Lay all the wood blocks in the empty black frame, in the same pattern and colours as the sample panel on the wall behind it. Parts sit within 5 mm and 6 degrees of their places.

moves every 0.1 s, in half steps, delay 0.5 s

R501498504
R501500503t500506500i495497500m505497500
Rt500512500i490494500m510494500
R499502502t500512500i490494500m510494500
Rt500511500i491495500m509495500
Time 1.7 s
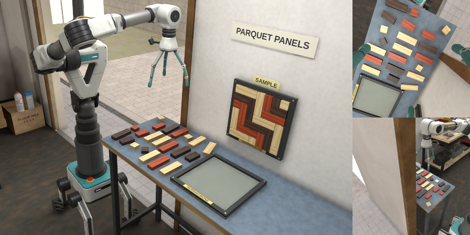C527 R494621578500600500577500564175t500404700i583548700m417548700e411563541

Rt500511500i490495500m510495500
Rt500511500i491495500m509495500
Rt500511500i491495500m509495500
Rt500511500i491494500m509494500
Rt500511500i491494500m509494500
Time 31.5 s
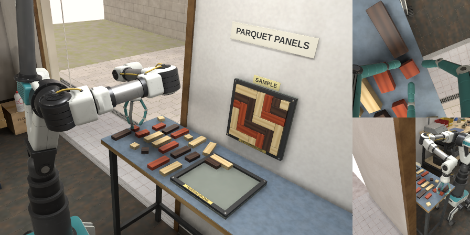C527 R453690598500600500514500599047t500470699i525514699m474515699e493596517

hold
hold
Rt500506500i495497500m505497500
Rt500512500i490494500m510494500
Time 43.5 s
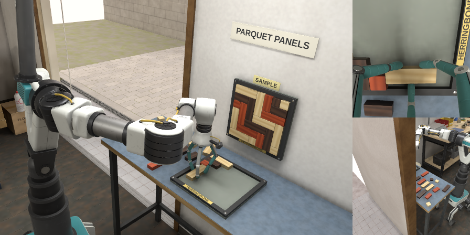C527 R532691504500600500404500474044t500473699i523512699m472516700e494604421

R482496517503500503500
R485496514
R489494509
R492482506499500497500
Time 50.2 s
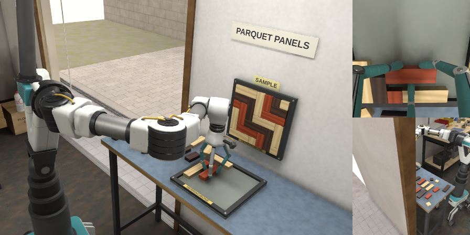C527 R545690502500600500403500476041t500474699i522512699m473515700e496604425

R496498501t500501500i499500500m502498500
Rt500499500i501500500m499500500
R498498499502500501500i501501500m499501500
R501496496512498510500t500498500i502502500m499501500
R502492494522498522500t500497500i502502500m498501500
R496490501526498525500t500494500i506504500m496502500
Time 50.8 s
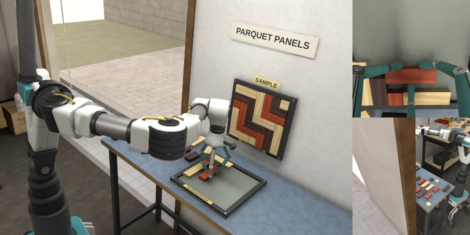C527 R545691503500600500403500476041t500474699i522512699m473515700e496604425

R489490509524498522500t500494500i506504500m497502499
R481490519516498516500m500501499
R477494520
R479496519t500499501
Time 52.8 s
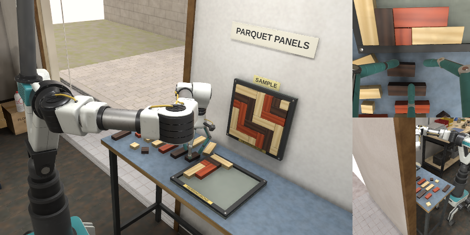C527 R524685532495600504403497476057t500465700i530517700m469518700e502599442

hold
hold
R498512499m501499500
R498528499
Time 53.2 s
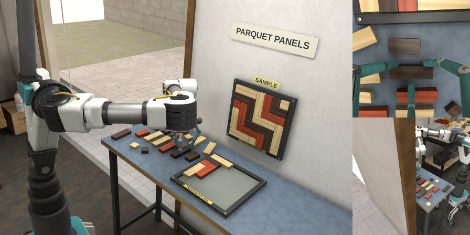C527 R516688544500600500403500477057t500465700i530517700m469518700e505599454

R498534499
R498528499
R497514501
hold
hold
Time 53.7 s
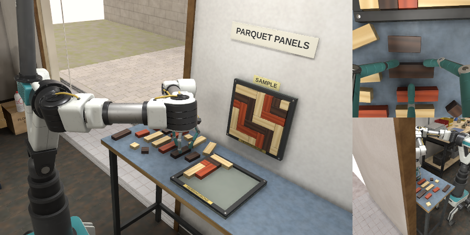C527 R515689544500600500403501477057t500465700i530517700m470518700e505600454

hold
Rt500504500i497499500m503499500
Rt500506500i496498500m504497500
Rt500506500i496497500m504497500
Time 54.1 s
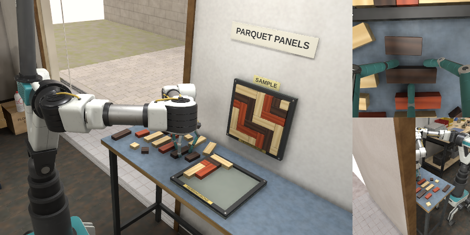C527 R516693544500600500403500477056t500465700i530517700m470517700e505602455

Rt500505500i496497500m504497500
Rt500503499i497498499m503498499
Rt500505498i494497498m507496498
R496494499i495498499
R496474499t500505499i494499499m509495498
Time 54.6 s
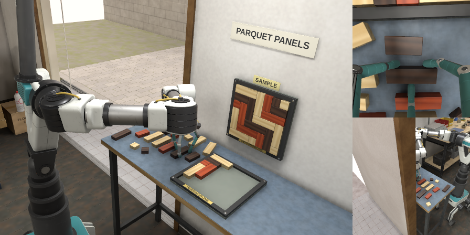C527 R516694544500600500403500477049t500470700i527516700m473516700e505602455

R499450497m508495499e497478491
R512438487t500503500e495472484
R529442469i495501499m507495498e493478470
R557460440e489492448
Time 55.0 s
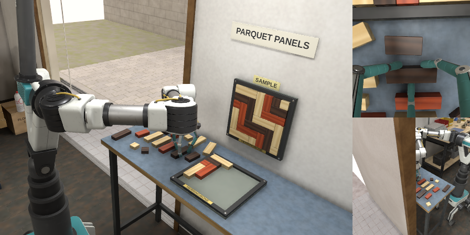C527 R515694544500600500403500477043t500474699i524513699m474515699e505602455

R582478413499500502500e484502430
R598490395e482508425
R605496388500498500500e482512431
R605498386e482514438
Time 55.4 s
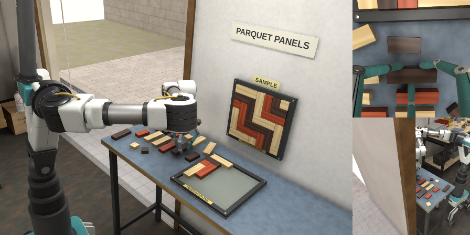C527 R516688544501600500403501477042t500475699i523512699m474516700e505599453

R605498388e483514446
R598498395498498499500i496502500m508495498e486516458
R588502406e490512472
R567506429
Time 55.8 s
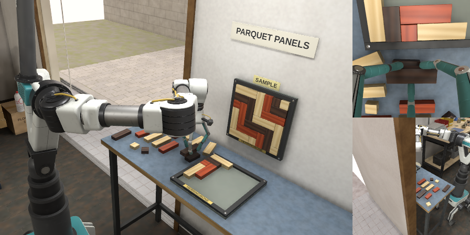C527 R530683529500600500403500477042t500475699i522513699m473515700e502598440

R545510451
R523508474
hold
Rt500503499i496497499
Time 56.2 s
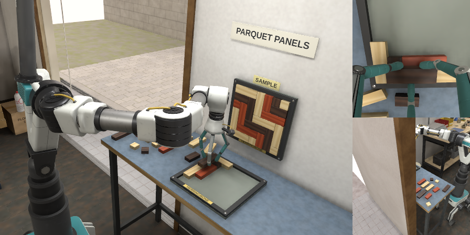C527 R548683511499600500403499476042t500475699i522513699m473515700e499600432

hold
hold
R497506501501498498500i496500499
R497514501
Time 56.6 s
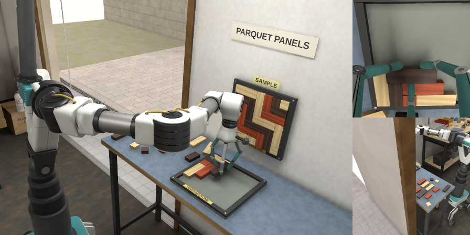C527 R556685503499600500403499476042t500475699i522514699m473515700e499601431

R499522502
R501524503500498500500i496502499
R501520504
R501514504
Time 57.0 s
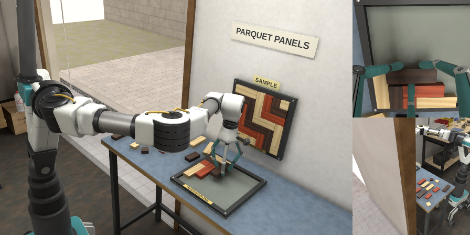C527 R556685502500600500403500476041t500475699i522511699m473515700e499601431

R499506504
hold
R497498501
hold
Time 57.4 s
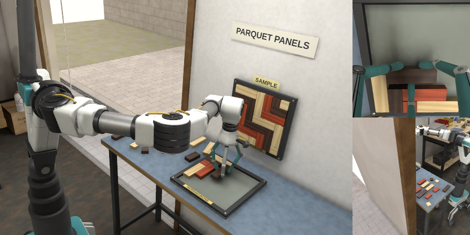C527 R557689503500600500403500474041t500475699i522512699m473515700e499603432

hold
R498498499t500501500i498501500m504497499
Rt500499500i499500500m500500501
Ri501501500m499500500
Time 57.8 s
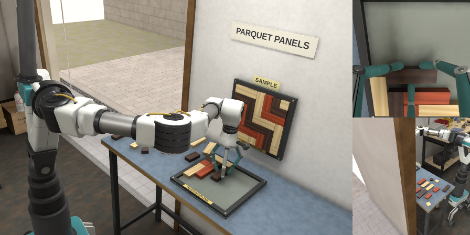C527 R557691503500600500403500474041t500476699i522512699m473515700e499603432

R497498501502500501500t500498500i502501500m499501500
R499494497512500510500t500498500i503502500m499501499
R501492496522500522500t500497500i503502500m498501500
R497490501526502525500t500493500i505503500m496502499
R489490509524500522500i505503501m498501500
R482492517516500516500t500495501m500500499
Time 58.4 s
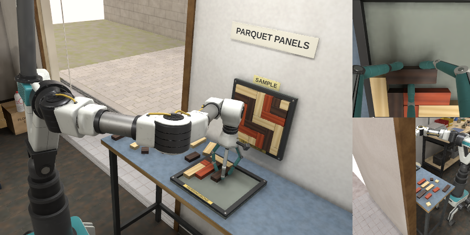C527 R557691503500600500403500474044t500474699i523513699m471516700e499604432

R478494518m501499500e504500508
R482496517e502496507
R486494512500500500500
R489480507495500494500
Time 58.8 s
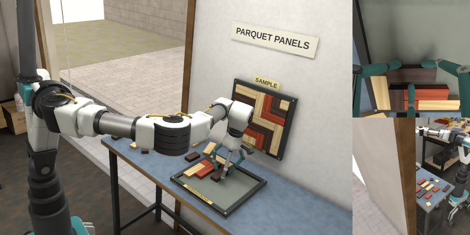C527 R557690504488598513404491474055t500467699i528516699m468518699e499605431

R492468506492500493500
R481464515492500493500
R465468531494500494500
R435480559495500494500
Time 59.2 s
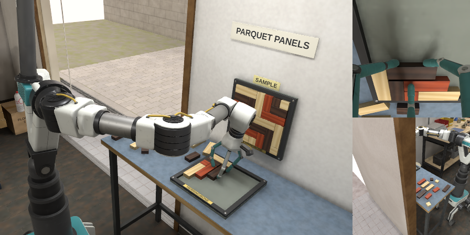C527 R554690507484597516404489473057t500465700i530517700m469517699e499604431

R410488585495500494500e508488521
R392494604495500494500e513488533
R383496610494500494500e515486545
R382498609494500494500e518488556
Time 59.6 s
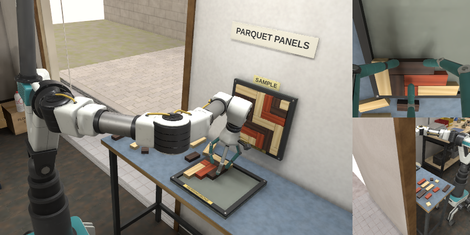C527 R551685509488598512404491474057t500465700i530517700m469517699e499602431

R382496609494500494500e520488569
R382498609494500494500e520484582
R383498610495500494500e519488592
R383498610495500494500e516484602
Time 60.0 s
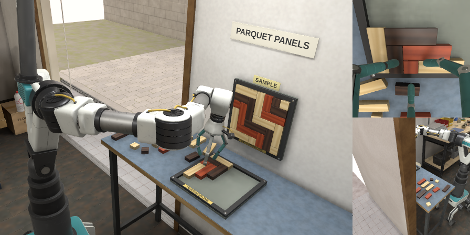C527 R536684524491599509404494474057t500465700i530517700m469517699e501600436

R384498608495500496500
R390504602495500496500
R402510591495500494500
R424514568495500494500
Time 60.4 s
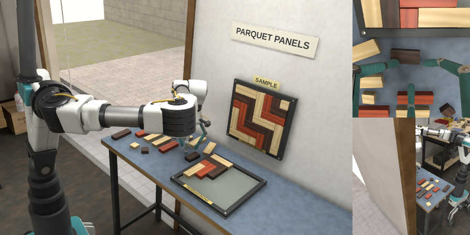C527 R517684542495600505403497474057t500465700i530517700m469517699e504597449

R447516548e498500560
R471512526e497498535
Re500502515
R495500503500500500500
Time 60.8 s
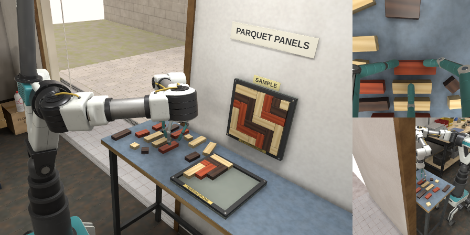C527 R499685559498600502403499474057t500465700i530517700m469517699e506595468

hold
hold
hold
R498514499m501500500
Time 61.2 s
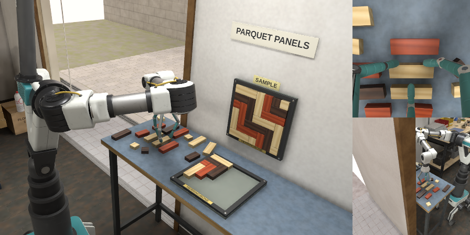C527 R492688566500600500403500475057t500465700i530517700m469517699e505595477

R499530497
R499534497
R496528499
R497514501
hold
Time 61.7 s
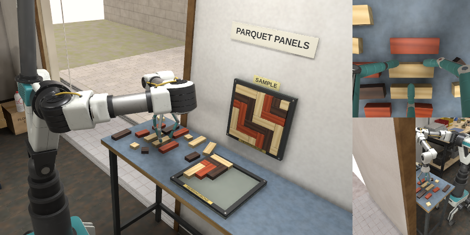C527 R492688566500600500403500474057t500465700i530517700m469517699e505596477

hold
hold
hold
Rt500506500i495498500m504498500
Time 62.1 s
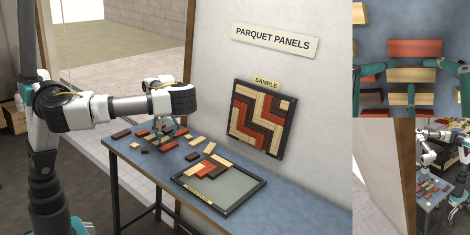C527 R492693565500600500403500474056t500465700i530517700m470517699e506599477

hold
Rt500506500i495497500m504497500
Rt500504500i497498500m504497500
Rt500503499i497498499m503498499
Rt500505498i494497498m507496498
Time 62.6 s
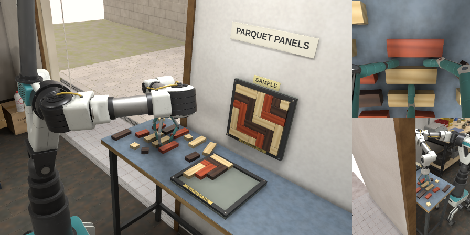C527 R492694565500600500403500474054t500467700i529516700m471517699e506599477

R497484501
R497462501t500504499i493498499m508495498
R504444493i495500500
R519438481m507495499
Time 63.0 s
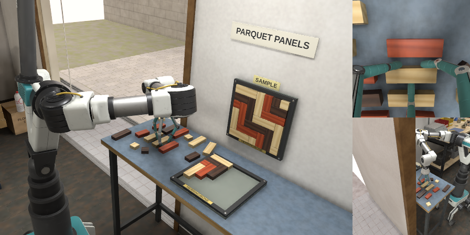C527 R492694565500600500403500474045t500473700i525514700m473515700e506599477

R547450458t500503500i495501499e499478445
R580470433e499490424
R603486413e498500407
R615496402e496512400
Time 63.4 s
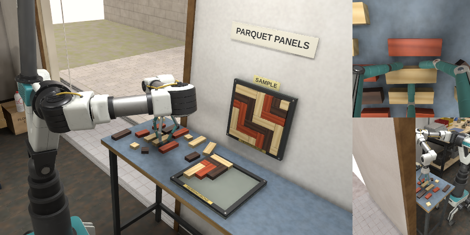C527 R492689565500600500403500474041t500475699i522511699m474515699e506597476

R620498399i496498499m508496498e493512410
R620498398
R620496398
R619496397
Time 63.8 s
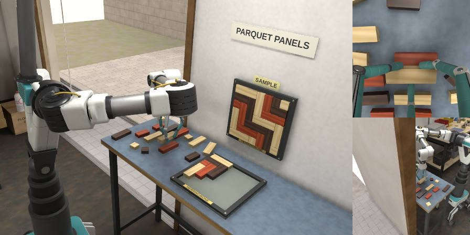C527 R504683556500600500403500474041t500475699i521512699m473515700e505594465

R620496399e488512444
R620498399499502497500t500503499i495501499m507495498e489510455
R620496399e491508463
R618496399e494512473
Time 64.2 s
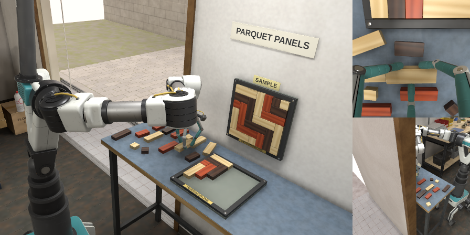C527 R525683539499600501403500474040t500475699i522511699m473516700e504596450

R613498401e497510484
R606500410
R587504425
R561510446
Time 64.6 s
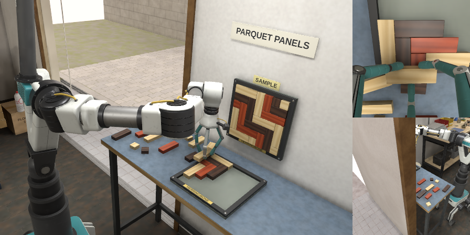C527 R545683522500600500403500475040t500476699i521511699m473516700e502598441

R537510468
hold
hold
R498498499
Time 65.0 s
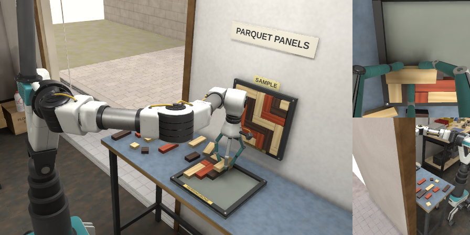C527 R564684506500600500403500475040t500476699i521511699m473516700e501600439

hold
hold
R496504501
R496512501
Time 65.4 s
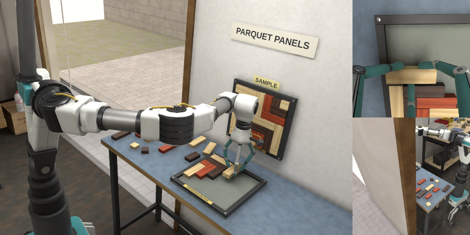C527 R569685502500600500403500475040t500476699i521511699m473516700e502601439

R497522501
R497524501
R499520504
R499512504
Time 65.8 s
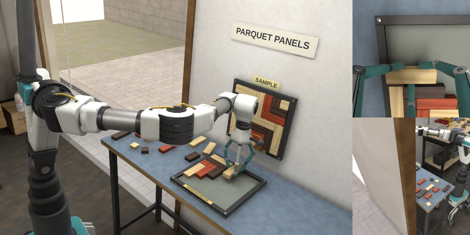C527 R569686502500600500403500475040t500476699i521511699m473516700e502601439

hold
hold
R498498499t500502500i495501499m507494498
hold
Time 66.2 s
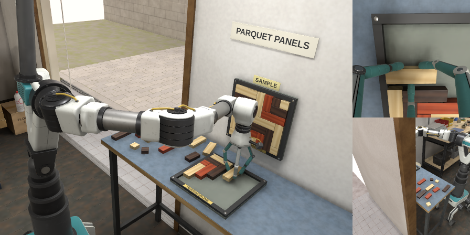C527 R569690502500600500403500475040t500476699i521511699m473516700e502603439

Ri497498499m508496498
hold
Rt500501499i498499499m508497498
R497498501t500497500i502503500m503499499
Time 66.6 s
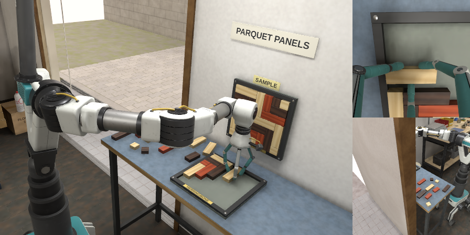C527 R569691503500600500403500475040t500476699i521512699m473515700e502603440

Rt500492501i507506501m498501500
Rt500490501i508507501m496502500
R498496499506498506500t500492500i507506501
R499494496517498518500t500497500i503502500
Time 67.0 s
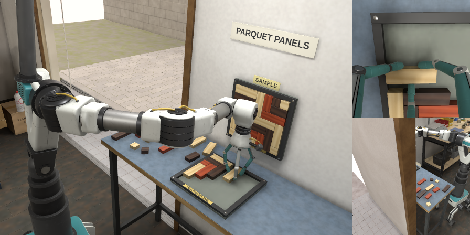C527 R570691503500600500403500475040t500475699i521510699m473516700e502603440

R499490497524498524500
R492490504526500525500e507508517
R485490514519500519500
R479492521512500510500
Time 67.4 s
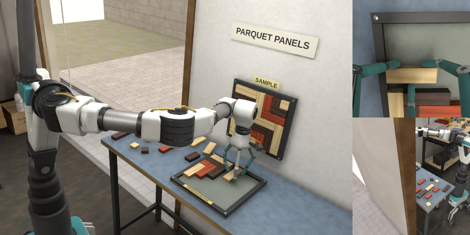C527 R570691503500600501403500475056t500465700i529517699m470517699e502603440

R479494519
R483494515
R489488509499500497500
R492474506495500494500
